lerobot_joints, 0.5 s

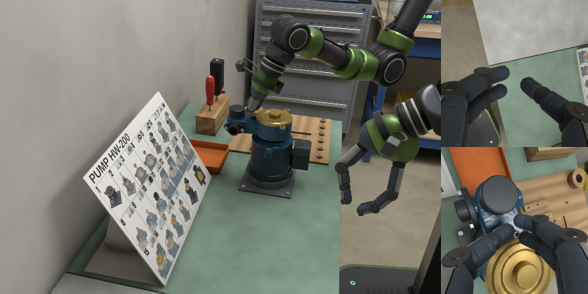R joints -31 20 98 -4 -93 130, 572 -27 226, 22 -50 -84, -36 -84 41, 1, tips 0 -9 146, 12 8 146, -12 11 147. L joints 49 -6 138 43 -92 115, 399 457 293, 34 25 -91, 87 -45 20, 13, tips 0 15 145, 12 -14 147, -12 -15 147. Torso joints 723. Base. Camera 590 1042 740, 5 -85 -52, -100 -7 2
{"right_j1.pos": -30.6, "right_j2.pos": 19.8, "right_j3.pos": 98.1, "right_j4.pos": -4.1, "right_j5.pos": -92.6, "right_j6.pos": 130.3, "right_grip.pos": 1, "right_thumb_x.pos": 0.0, "right_thumb_y.pos": -8.7, "right_thumb_z.pos": 145.8, "right_index_x.pos": 11.5, "right_index_y.pos": 7.9, "right_index_z.pos": 145.9, "right_middle_x.pos": -11.5, "right_middle_y.pos": 11.2, "right_middle_z.pos": 147.4, "left_j1.pos": 49.5, "left_j2.pos": -5.9, "left_j3.pos": 138.4, "left_j4.pos": 43.3, "left_j5.pos": -92.4, "left_j6.pos": 115.2, "left_grip.pos": 10, "left_thumb_x.pos": 0.0, "left_thumb_y.pos": 15.3, "left_thumb_z.pos": 145.2, "left_index_x.pos": 11.5, "left_index_y.pos": -14.0, "left_index_z.pos": 146.8, "left_middle_x.pos": -11.5, "left_middle_y.pos": -15.1, "left_middle_z.pos": 147.0, "t1.pos": 722.9, "forward.pos": 0.0, "left.pos": 0.0, "turn_left.pos": 0.0}

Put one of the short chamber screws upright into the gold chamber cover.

{"right_j1.pos": -29.9, "right_j2.pos": 20.0, "right_j3.pos": 97.5, "right_j4.pos": -2.3, "right_j5.pos": -92.6, "right_j6.pos": 130.4, "right_grip.pos": 0, "right_thumb_x.pos": 0.0, "right_thumb_y.pos": -6.4, "right_thumb_z.pos": 145.5, "right_index_x.pos": 11.5, "right_index_y.pos": 8.0, "right_index_z.pos": 145.9, "right_middle_x.pos": -11.5, "right_middle_y.pos": 7.8, "right_middle_z.pos": 146.4, "left_j1.pos": 49.5, "left_j2.pos": -5.9, "left_j3.pos": 138.4, "left_j4.pos": 43.3, "left_j5.pos": -92.4, "left_j6.pos": 115.2, "left_grip.pos": 10, "left_thumb_x.pos": 0.0, "left_thumb_y.pos": 14.6, "left_thumb_z.pos": 144.4, "left_index_x.pos": 11.5, "left_index_y.pos": -14.2, "left_index_z.pos": 146.9, "left_middle_x.pos": -11.5, "left_middle_y.pos": -15.5, "left_middle_z.pos": 146.9, "t1.pos": 722.9, "forward.pos": 0.0, "left.pos": 0.1, "turn_left.pos": 0.0}
